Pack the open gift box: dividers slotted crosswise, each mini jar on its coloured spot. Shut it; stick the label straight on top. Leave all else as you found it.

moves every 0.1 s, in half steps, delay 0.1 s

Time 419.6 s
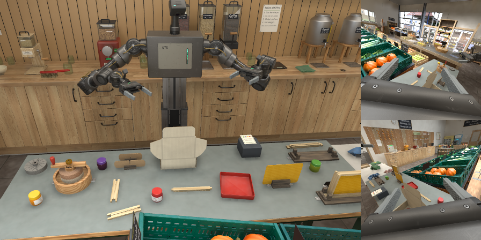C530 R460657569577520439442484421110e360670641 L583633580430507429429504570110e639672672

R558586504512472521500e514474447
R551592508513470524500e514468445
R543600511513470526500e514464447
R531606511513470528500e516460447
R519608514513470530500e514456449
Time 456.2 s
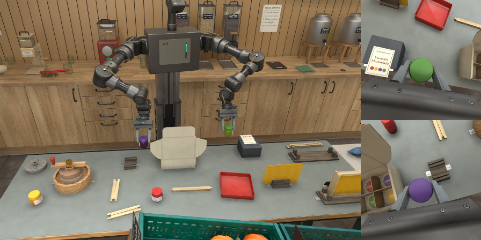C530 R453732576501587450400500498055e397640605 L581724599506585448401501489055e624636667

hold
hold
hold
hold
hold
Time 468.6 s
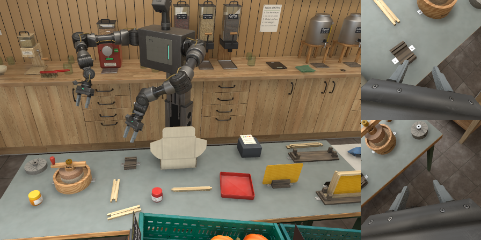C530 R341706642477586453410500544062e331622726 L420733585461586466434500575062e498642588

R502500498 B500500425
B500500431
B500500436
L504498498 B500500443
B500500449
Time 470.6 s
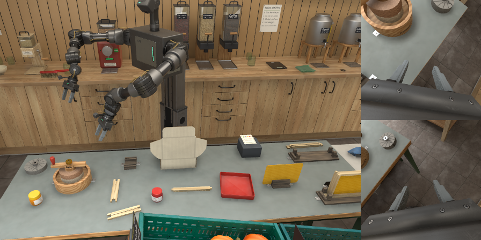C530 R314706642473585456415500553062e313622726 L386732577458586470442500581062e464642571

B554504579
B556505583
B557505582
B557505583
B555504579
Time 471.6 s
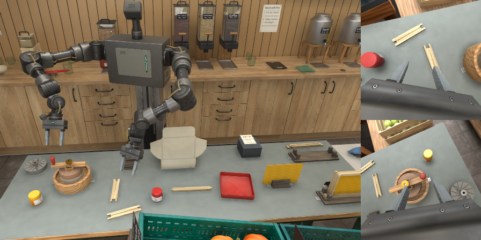C530 R351707522500586448400500500062e305622593 L447733506480586453407500538062e516642543

R499498506 B530502542
B524502533
L496496504 B516501521
B509501512
R495496508 L495496506
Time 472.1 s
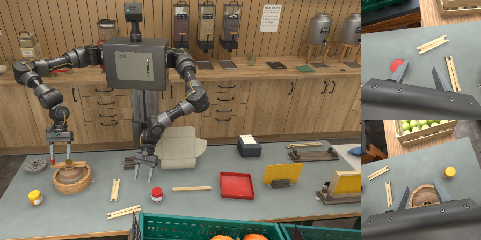C530 R365707502506586449401500489062e312622568 L462733496485586451404500528062e527642540

hold
R498498504
L500500500
hold
hold
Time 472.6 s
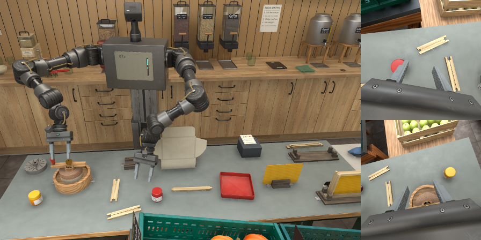C530 R365706502506585448401500489062e312622568 L462732496486586450404500528062e527642540

hold
hold
hold
R485510490500498500520 L516508498500500500520 B500500500
R468526478 L537520494500502500500
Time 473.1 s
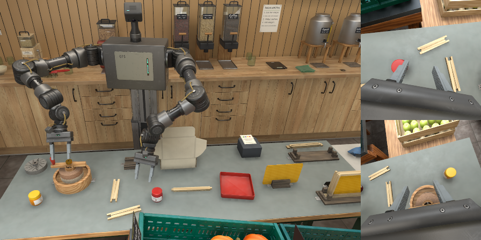C530 R365707502506585448401500488062e312622568 L463733496486586450404500528062e527642540

R446544464500496500500 L563534491
R433554454500494500500 L572538490502504500500
R423562451498494500500 L567534491
R419566451498494500500 L551526494
R419568453498494500500 L528514497500502498500
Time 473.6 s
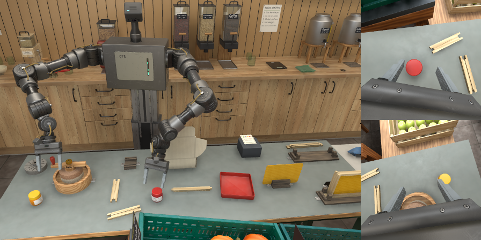C530 R350719491508585449401500484082e310630571 L477740494485586452404500529082e538645544

R420572455498494500500
R425578466498494500500
R432580478498494500500
R447570492500494500500
R466552500
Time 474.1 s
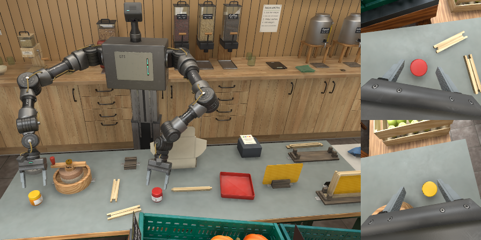C530 R333737484511585449402500479082e313642570 L478741494485586452405501530082e539645545

R483530504
R494512503498500500500
L500500500
hold
hold
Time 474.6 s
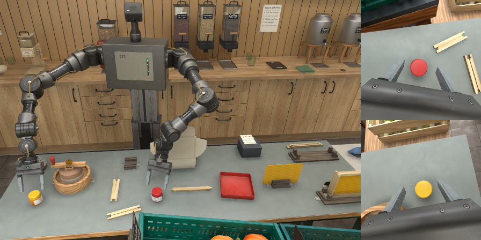C530 R331741484512585448402500478082e314645570 L479741494485586452405501530082e539645545

R500514500 L500514498
R500530500 L500528498
R498548500 L502548496500500502500
R498556500 L501556494
R498554500 L502556496
R498542500500500502500 L500542498
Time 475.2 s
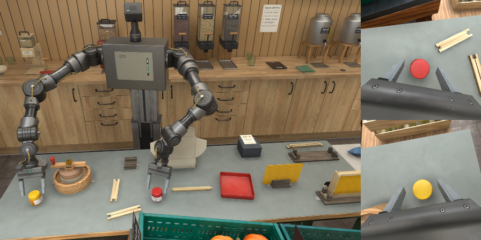C530 R330750484512585449402500478082e319652569 L479750493485586452405500530082e536652546

R498522500 L502524500
R500510502 L500508500
R500500500500500500500
R500500500500500500460 L500498500500500500460
R500500500500500500460 L500498500500500500460
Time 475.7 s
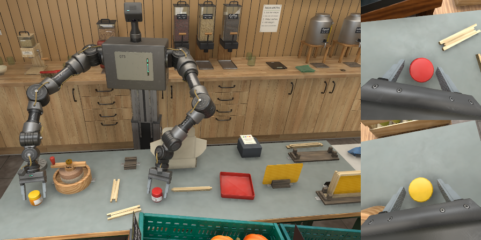C530 R330754484511585449402500478082e321655568 L479754493485586452405500530082e535654546

R500500500500500500460 L500498500500500500460
L500500500500500500460
L500500500500500500490
R500498500500500500460 L500500500500500500490
R500498500500500500460 L500500500500500500490
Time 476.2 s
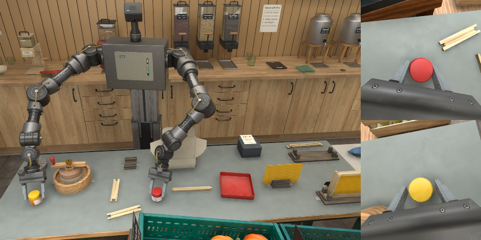C530 R330754484511585449402500478056e321655568 L479754493485586452405500530054e535654546

R500498500500500500490
R500498500500500500490
R500498500500500500490
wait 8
R500478502 L500476500e505480494
R502456498 L498450502500498500500e511464491
R513434487500504500500 L485418512498494500500e510446485
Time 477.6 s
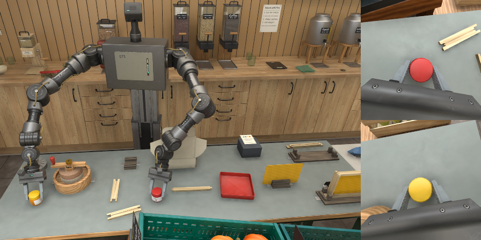C530 R330752484511585449402500478055e319652569 L479752493485586452405500530054e536651546

R530426479500508500500e494448483 L471400527500488500500
R549418475500512500500e500444480 L460390536500486500500
R567416477500514500500e507444477 L455390541500484500500
R580422491500514500500 L451398545500484500500
R588426506500514500500 L447402544500484500500
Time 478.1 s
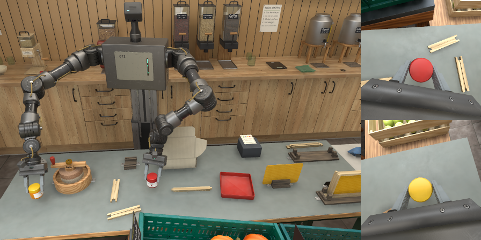C530 R340735480507585448401500486055e318640565 L471729500489586450402500521054e533638541

R590434522500514500500 L456418537500486500500
R593438532500514500500 L466438530
R594444539500514500500 L482468518500494498500
R598448541500514500500 L493486507
R598452541500516500500
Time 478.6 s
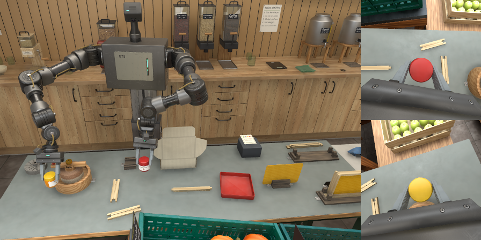C530 R361720486501585447400500498055e321633561 L463715507494586450401500513054e524631538

R596454541500516500500e548474463
R596450539500514500500e563472459
R591450534500514500500e567472457
R576456524500512500500e564476463
R555468516502508500500e551476471
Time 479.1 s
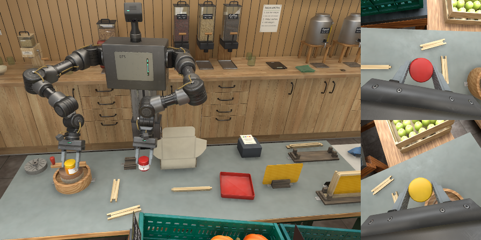C530 R383709495495585447400500510055e335627553 L463715507494586450401500512054e524631538

R531482507502504500500
hold
hold
hold
hold
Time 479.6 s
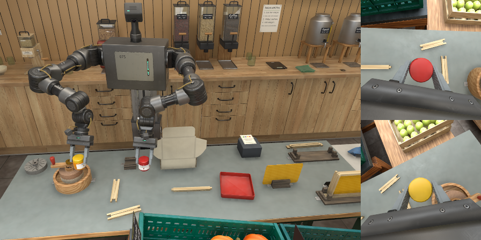C530 R388706496493585448401500512055e339625551 L463715506494586450401500512054e524631538

hold
hold
R502500502
hold
L500498502
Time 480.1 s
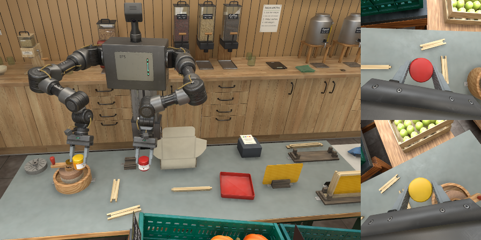C530 R388706496493585448401500512055e339625551 L463715506494586450401500512054e524631538

hold
hold
B497500498
B488500491
B475500481
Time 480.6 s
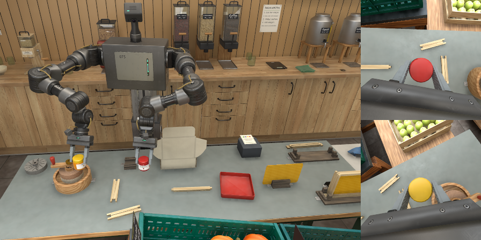C530 R387707498493585449401500513055e338625553 L462715507493586450401500513054e523631539

B462501472
R496490516 L496490516 B451502464
R496490518 B442502457
L498490516 B437502454
B434503452
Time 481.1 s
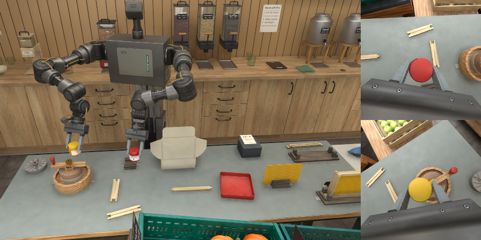C530 R369706533486585450404500526055e329625594 L445715532487586451404500526054e510631554

R504498500 B433503449
B436503453
B443502458
B451502463
R502498498 B462501471
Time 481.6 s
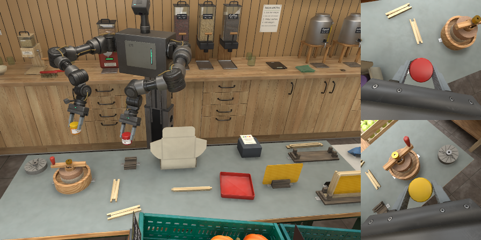C530 R355706578478585452409500542055e325625644 L430714565479586454409500542054e497631575

L502500496 B473501481
R503502492 B487500492
R503504488 L503504490 B497500503
R501504488 L501506490 B501500516
B501500530
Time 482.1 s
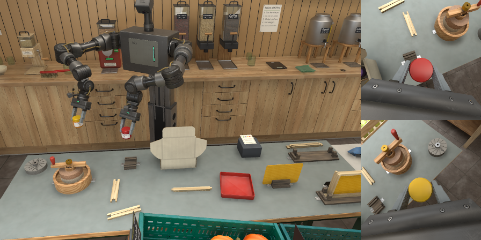C530 R356706585477585453410500543055e327625652 L430715571478586454410500543054e498631581

R504496500 L504498500 B500500543
L507494507 B500500556
L509494505 B500500566
R506498499 L506498501500500502500 B500500573
B500500576
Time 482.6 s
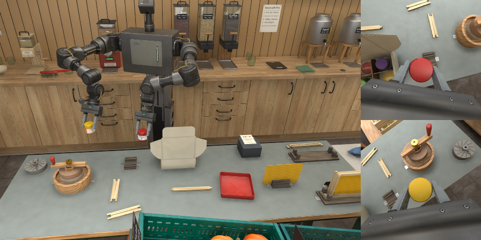C530 R386706567487585449403500524055e343625627 L461715569488586451403500524054e525631592

R502500498 L500500498 B500500578
B500500577
B500500573
B500500565
B500500555
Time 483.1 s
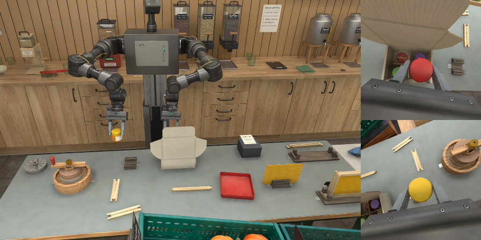C530 R428706553501585448400500498055e370625600 L500715575501586449400499497054e556631615

R496500500 B500500543
R494500499 L494498499 B500500530
R492498501 B500500516
R492498503 L492498501
hold
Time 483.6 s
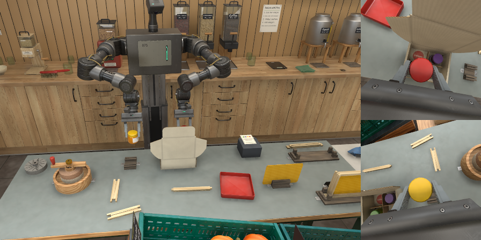C530 R443706551506585448401500488055e381625592 L513715579506586449401499488054e564631625

hold
hold
hold
hold
hold
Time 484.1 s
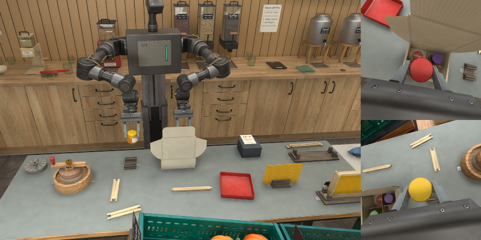C530 R442706551506585448401500488055e381625592 L512715579506586449401500488054e564631624

hold
R498500504 L498500500
R498514518 L501510490
R496532536 L504522478
R494556558 L508540461
